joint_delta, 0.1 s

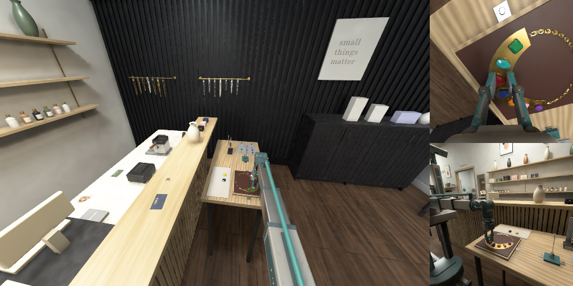R joints -1 90 153 163 0 -90 24, 825 17 43, 0 0 -100, 39 92 0, 21. Torso joints 628. Camera 45 184 794, 86 14 -49, 16 -99 0

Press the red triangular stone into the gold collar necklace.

R500501500500500498500515
